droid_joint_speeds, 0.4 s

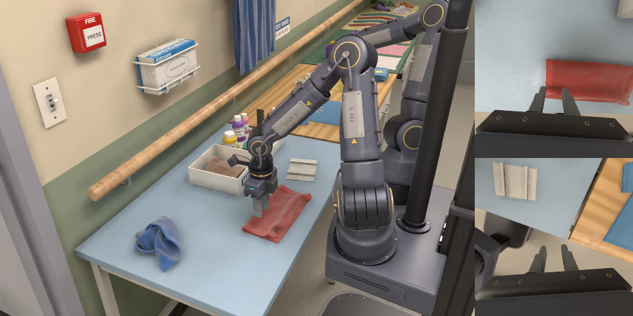R joints -33 -4 -59 108 -23 67 -48, 314 -418 207, 0 0 -100, 51 -86 -1, 29. L joints -66 46 -71 123 34 44 -23, 359 162 90, 0 0 -100, 1 -100 0, 31. Torso joints 450. Base. Camera -128 1002 830, 48 -72 -50, -84 -53 -4

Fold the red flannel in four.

[0.00, 0.00, 0.00, 0.00, 0.00, -0.01, 0.00, 0.74, 0.31, 0.15, 0.31, 0.04, 0.29, -0.26, -0.21, 0.72, 0.002, 0.000, 0.000, 0.000]
